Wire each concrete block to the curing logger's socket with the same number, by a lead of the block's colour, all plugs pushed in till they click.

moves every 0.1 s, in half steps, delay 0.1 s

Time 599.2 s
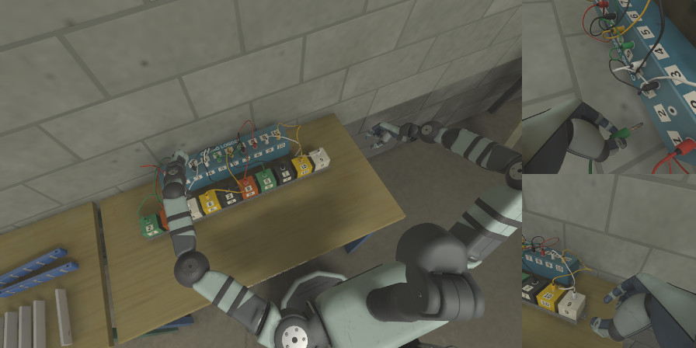C563 R587713389444582486476500597016t513520604i512559605m506537563r492534555e637639312 L404728379430563534454497411004t515474604i513452606m505462554r492464548e445688275

L501548498
L502524496
L502506496
hold
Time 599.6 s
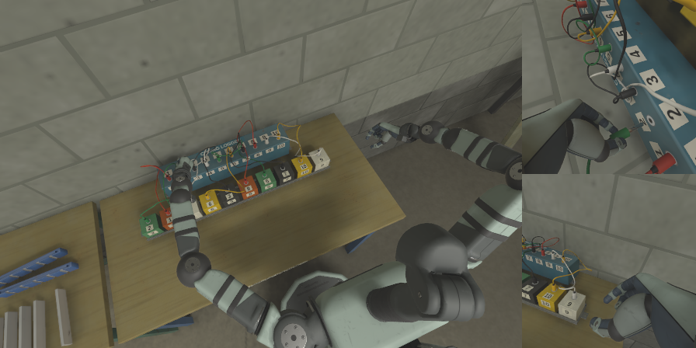C563 R587713389444582486476500597016t513520604i512559605m506537563r492534555e637639312 L404737379430562535454497411004t515474604i513452606m505462554r492464548e445691275

hold
hold
hold
L502496496
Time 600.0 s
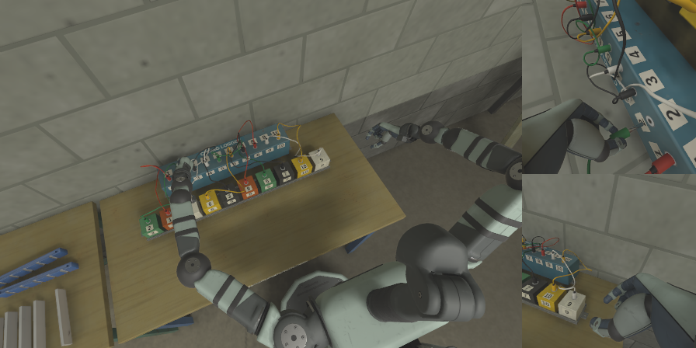C563 R587713389444582486476500597016t513520604i512559605m506537563r492534555e637639312 L404737379430562535454498411004t515474604i513452606m505462554r492464548e445691275

hold
hold
hold
hold
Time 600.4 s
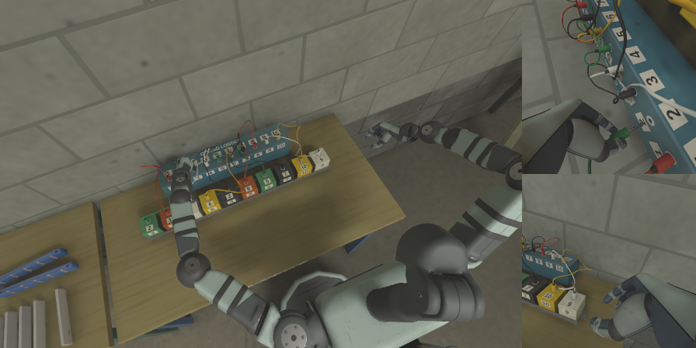C563 R587713389444582486476500597016t513520604i512559605m506537563r492534555e637639312 L404737379430562535454498411004t515474604i513452606m505462554r492464548e444691275

Lt498493498
hold
hold
hold
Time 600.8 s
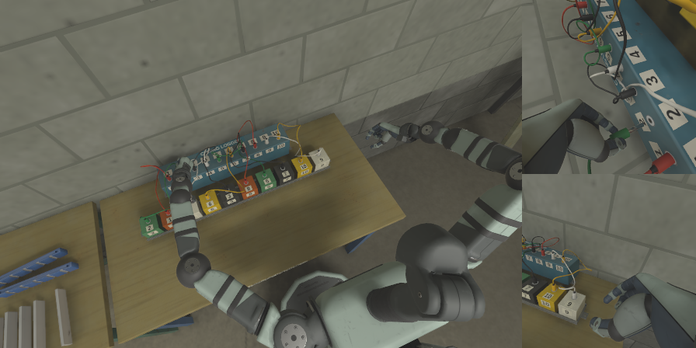C563 R587713389444582486476500597016t513520604i512559605m506537563r492534555e637639312 L404737379430562535454498411004t514474604i513452606m505462554r492464548e444691275

L501502498498500495500
L499508497497500490500
L499514497499500491500
L499516497
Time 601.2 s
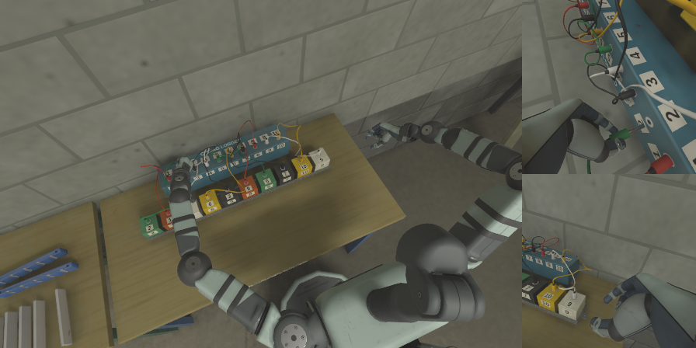C563 R587713389444582486476500597016t513520604i512559605m506537563r492534555e637639312 L404739379433566534454499411004t513474604i513452606m505462554r492464548e445692276

L501514498
L501510498t501493498
hold
hold
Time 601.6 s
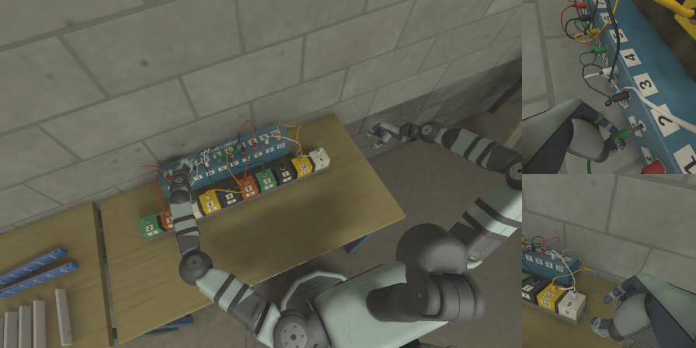C563 R587713389444582486476500597016t513520604i512559605m506537563r492534555e637639312 L404741379433566534454499411004t514474604i513452606m505462554r492464548e445693276

hold
hold
hold
hold
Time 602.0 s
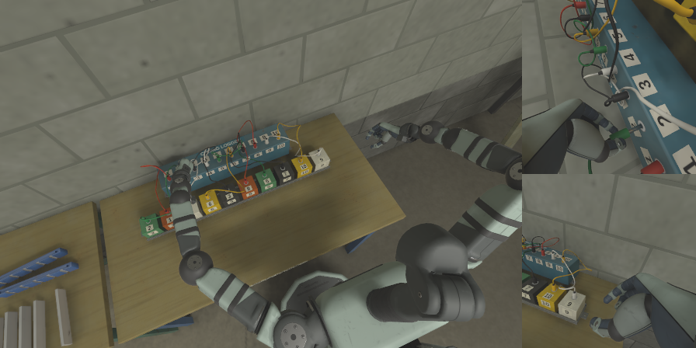C563 R587713389444582486476500597016t513520604i512559605m506537563r492534555e637639312 L404741379433566534454499411004t514474604i513452606m505462554r492464548e445693276

L503500497501500503500t500492498i501509497
L504504495502500505500t501491497i502510496
L504510495503500503500m500500499r500500499
L502512496
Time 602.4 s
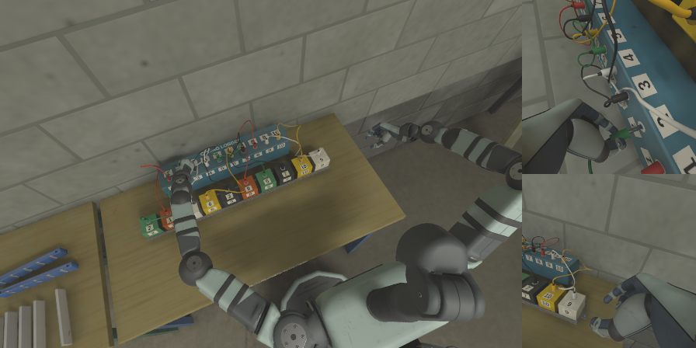C563 R587713389444582486476500597016t513520604i512559605m506537563r492534555e637639312 L404742379432564535454499411004t514474604i513453606m505462554r492464548e445694275

L499514497t500490497i501509497
L500518496
L500520496t501488497i501511496
L498520495t503486496i502514495
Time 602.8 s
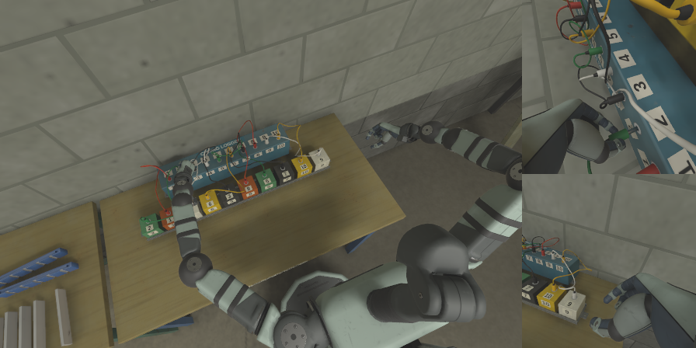C563 R588713389444582486476500597016t513520604i512559605m506537563r492534555e637639313 L404744379432564536454500411004t512474604i513452606m505462553r492464547e445695275

L497516497t504485495i503516494
Lt504483495i503517493e502512505
Lt505481493i504519491
Lt505480493i504520491
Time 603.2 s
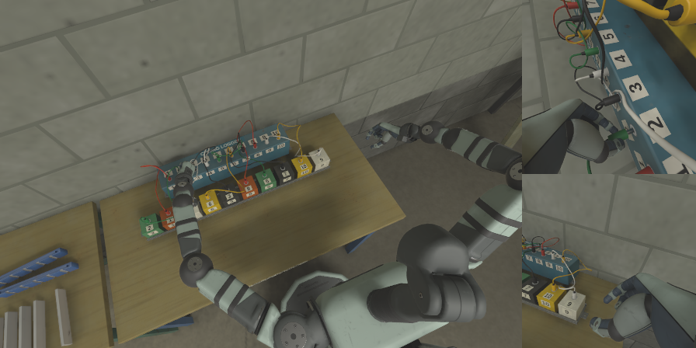C563 R588713389444582486476500597016t513520604i512559605m506537563r492534555e637639313 L404745379432564536454500411003t512473604i513453606m505462553r492464547e445697275

L500508496t504485495i503515494
L500504496t501495499i501505499
L500498496t499500500i500499500
L500498496t500501500
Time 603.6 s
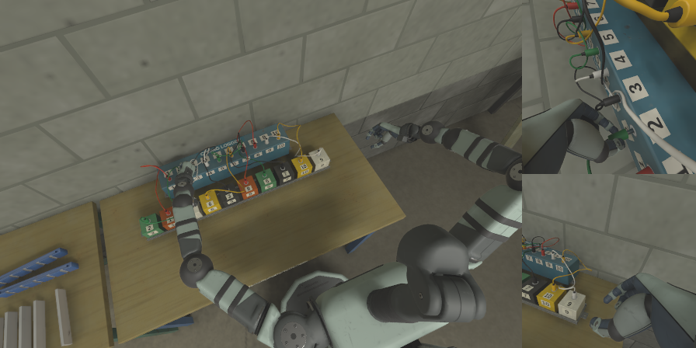C563 R587713389444582486476500597016t513520604i512559605m506537563r492534555e637639312 L404745379432564535454500411004t512473604i514452606m505462553r492464547e445696275

L499494497t500501500i500499500
L496478498t500501500
L495462502t501496500i501505499m500501509r500502508
L497468501t501491498i501511497m500501508r500502507
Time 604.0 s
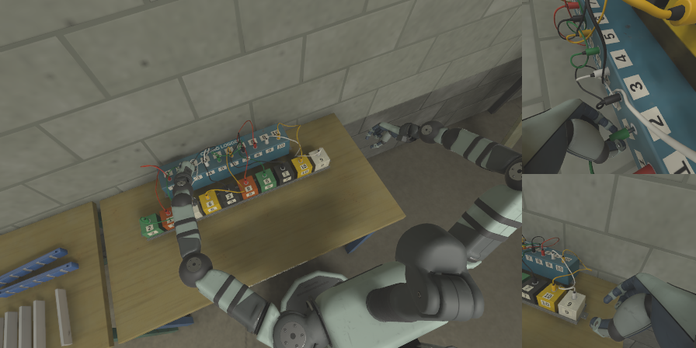C563 R587713389444582486476500597016t513520604i512559605m506537563r492534555e637639312 L403741379432564535454500411006t512475605i514451606m505463554r492465548e445694276

Lt501489497i501512496m500500503r500501503
L501500498t501488496i502511495m500500497r500500498
Lt500492498i501507497m500500497
L501500498m500500497r500500498
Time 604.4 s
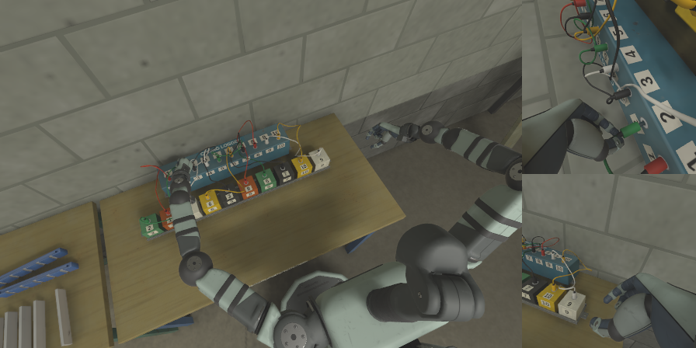C563 R587713389444582486476500597016t513520604i512559605m506537563r492534555e637639312 L403740380432564535454500411000t513470604i514457604m505463557r492466551e445694276

Lr500500498
Lm500500498r500500498
L502502496i501508497m500500498r500500498
L502512496
L502524496
